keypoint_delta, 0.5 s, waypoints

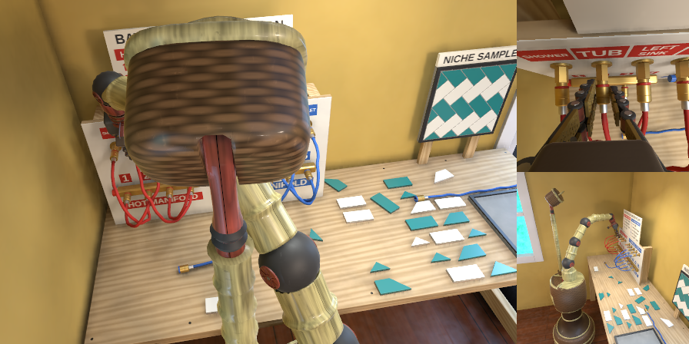R -383 712 1011, -6 92 38, 99 0 16, 22. Base. Camera 1057, -2 62 78, 100 3 0

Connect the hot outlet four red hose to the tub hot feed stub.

R501500497485499499516499504 B500500500
